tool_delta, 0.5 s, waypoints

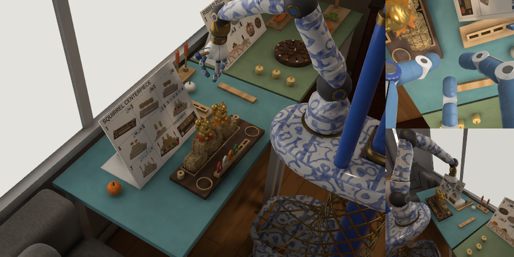R 71 1060 1378, -9 99 -5, -16 3 99, 25, tips 0 -21 146, 18 10 147, -18 11 147. Base. Camera 1320, 0 70 72, 100 1 0

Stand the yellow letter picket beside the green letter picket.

R560669571499506558499t500500500i499500500m500500500 B500500500
